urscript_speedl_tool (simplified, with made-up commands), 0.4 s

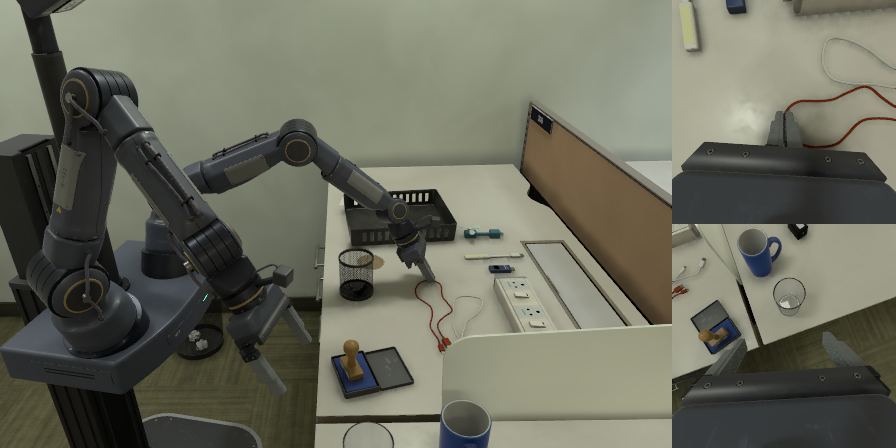R -88 573 642, 48 87 -14, -28 0 -96, 110. L 238 781 1200, 48 87 -11, -22 0 -97, 2. Camera 796, -1 45 89, 100 3 0

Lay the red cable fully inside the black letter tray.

right: speedl(in_tool([0.001, 0.000, 0.001, 0.00, 0.00, 0.00]), a=5)
right: rq_move(0)
left: speedl(in_tool([0.037, -0.001, -0.059, 0.01, 0.00, 0.00]), a=5)
left: rq_move(255)
